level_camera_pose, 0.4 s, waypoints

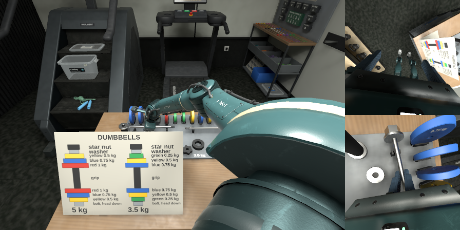R -140 610 652, -34 87 36, -1 -38 92, 11. L -508 160 120, 0 100 0, 66 0 75, 110. Base. Head -49 39. Camera 656, 0 63 78, 100 0 0
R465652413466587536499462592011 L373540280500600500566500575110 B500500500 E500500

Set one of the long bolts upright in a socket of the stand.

R467636408470593520533490594000
